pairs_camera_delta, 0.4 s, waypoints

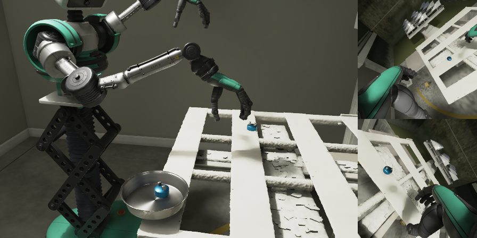R 151 -9 894, 7 98 17, 100 -8 6, 60, tips 15 9 124, 22 84 125, 4 84 125, -12 85 122, -27 87 110. L 44 -359 1142, 0 93 38, -99 -6 16, 96, tips 15 12 123, 21 -106 124, 4 -106 125, -13 -107 122, -28 -104 102. Camera 431, 0 -93 -38

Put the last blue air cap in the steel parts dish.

R: position x=+94 y=-27 z=+127 rotation rx=-7.0 ry=-15.9 rz=-7.4 grip=-1 thumb thumb_x=+0 thumb_y=+0 thumb_z=+0 index index_x=+0 index_y=+1 index_z=+0 middle middle_x=+0 middle_y=+0 middle_z=+0 ring ring_x=+0 ring_y=-1 ring_z=+0 little little_x=+0 little_y=+0 little_z=+0 | L: position x=+0 y=+0 z=+0
